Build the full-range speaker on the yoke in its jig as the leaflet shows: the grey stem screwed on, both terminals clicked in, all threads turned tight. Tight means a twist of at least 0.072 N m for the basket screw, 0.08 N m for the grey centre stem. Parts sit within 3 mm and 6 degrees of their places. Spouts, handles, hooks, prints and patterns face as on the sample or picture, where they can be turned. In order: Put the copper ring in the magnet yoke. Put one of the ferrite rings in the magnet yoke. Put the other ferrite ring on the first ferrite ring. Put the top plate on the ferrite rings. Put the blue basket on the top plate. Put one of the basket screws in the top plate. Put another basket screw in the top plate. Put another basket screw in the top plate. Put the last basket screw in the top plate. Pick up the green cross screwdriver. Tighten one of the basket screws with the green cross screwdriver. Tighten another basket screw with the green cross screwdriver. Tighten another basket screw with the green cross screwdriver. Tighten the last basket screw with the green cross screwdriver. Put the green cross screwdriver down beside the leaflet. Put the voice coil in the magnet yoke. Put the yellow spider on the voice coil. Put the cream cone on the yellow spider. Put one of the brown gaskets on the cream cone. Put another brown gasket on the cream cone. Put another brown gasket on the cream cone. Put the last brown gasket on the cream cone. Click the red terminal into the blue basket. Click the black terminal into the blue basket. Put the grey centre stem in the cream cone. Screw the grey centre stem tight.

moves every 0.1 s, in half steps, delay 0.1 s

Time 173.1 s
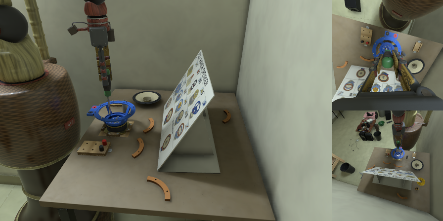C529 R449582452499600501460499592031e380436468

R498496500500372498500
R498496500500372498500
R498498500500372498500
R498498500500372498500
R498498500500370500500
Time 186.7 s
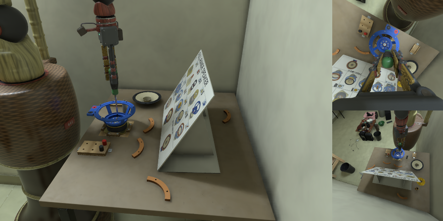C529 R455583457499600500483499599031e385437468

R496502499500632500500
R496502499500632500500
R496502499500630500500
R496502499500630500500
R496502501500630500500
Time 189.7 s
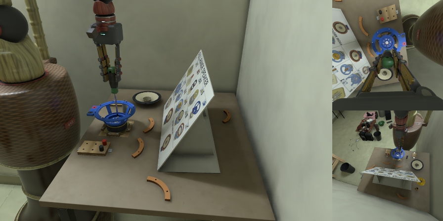C529 R455582457499600501400499509031e384437468

R500498500500372498500
R498500500500372498500
R498500500500380498500
R496502499500420498500
R496504499
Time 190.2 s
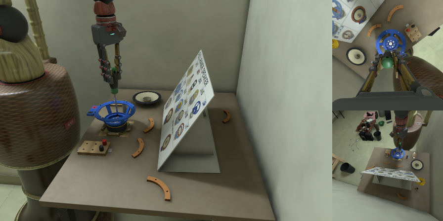C529 R455582457499600501444501417031e384437468

R496504499500494500500
hold
hold
R496502497500550500500
R496502497500600500500
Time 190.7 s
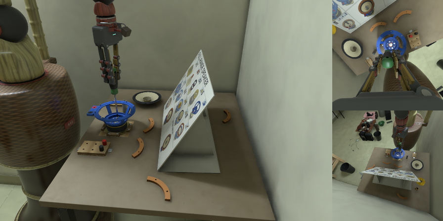C529 R455583457499600501449500414031e385437468

R496502497500628500500
R496502497500630500500
R496502497500630500500
R496502497500630500500
R496502499500630500500
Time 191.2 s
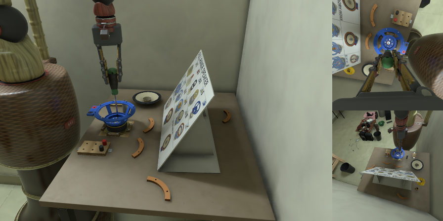C529 R455583456499600501400499505031e385437468

R496502499500630500500
R496502499500630500500
R496502499500630500500
R496502499500630500500
R496502499500630500500
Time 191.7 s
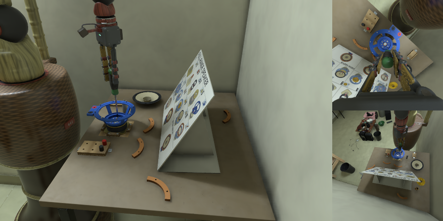C529 R455583457499600500462499592031e385437468

R496502499500630498500
R496502499500630498500
R496502499500630500500
R498502500500630500500
R498502500500630500500
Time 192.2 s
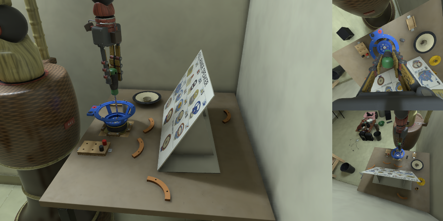C529 R454583457499600501566500575031e385437468

R498502502500630500500
R498502500500630500500
R498502500500630500500
R498502500500630500500
R498500500500622500500
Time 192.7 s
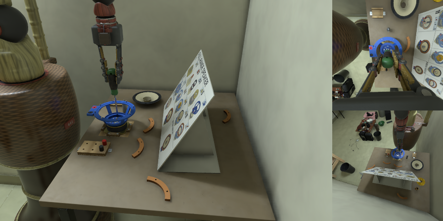C529 R455583457499600501596501472031e385437468

R498494500500580500500
R496486499500526498500
R496486499500458498500
R494490499500406498500
R494496499500378500500
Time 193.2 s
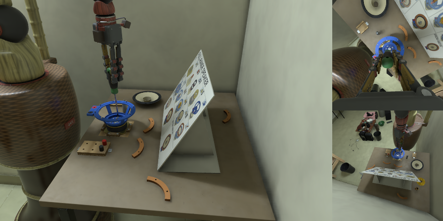C529 R455582457500600501586501450031e383437468

R496498497500372500500
R498498498500372500500
R496498497500372498500
R496496497500372498500
R496496497500372498500
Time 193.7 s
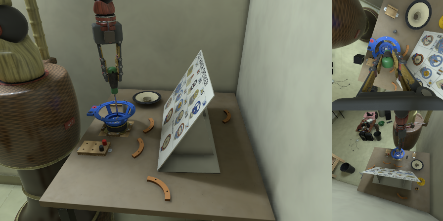C529 R454582457499600501583500555031e383437468

R496496497500372498500
R498498498500372498500
R499498496500372498500
R498498498498372498500
R498496498498372498500
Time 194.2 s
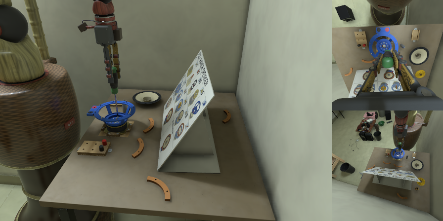C529 R454582456499600501487499599031e383437468

R498496498498372498500
R498496498500372500500
R498498498500372500500
R500498500500372500500
R500496500500372498500
